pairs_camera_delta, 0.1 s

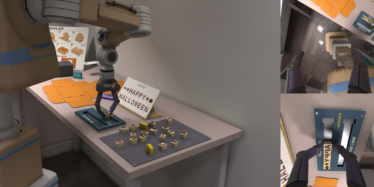R -136 77 1281, -3 95 31, -82 15 -55, 16, tips 0 -15 145, 0 17 146. L -521 -275 1252, -1 95 32, 90 15 -41, 126, tips 0 75 146, 0 -74 147. Base. Camera 515, 1 -95 -32

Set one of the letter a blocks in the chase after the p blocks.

R: position x=-1 y=+3 z=+1 rotation rx=+0.1 ry=+0.0 rz=+0.0 grip=-15 thumb thumb_x=+0 thumb_y=+24 thumb_z=-12 index index_x=+0 index_y=-36 index_z=-21 | L: position x=+0 y=+0 z=+0 rotation rx=+0.1 ry=+0.0 rz=+0.0 | base forward=+0 left=+0 turn_left=+0.0
